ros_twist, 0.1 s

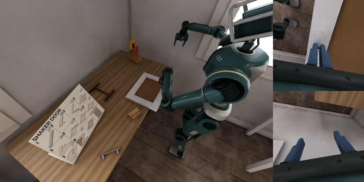R 445 -444 1053, 9 -21 -97, 91 41 0, 75. L 382 9 851, 0 1 -100, 100 3 0, 6. Base. Camera 211 807 1719, 32 -57 -75, -86 -51 2

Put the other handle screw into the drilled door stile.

right_twist: {linear: {x: 0.000, y: 0.000, z: 0.000}, angular: {x: 0.00, y: 0.00, z: 0.00}}
right_gripper: {position: 0.075}
left_twist: {linear: {x: 0.001, y: 0.001, z: -0.009}, angular: {x: 0.00, y: 0.00, z: 0.00}}
left_gripper: {position: 0.000}
cmd_vel: {linear: {x: 0.000, y: 0.000}, angular: {z: 0.00}}
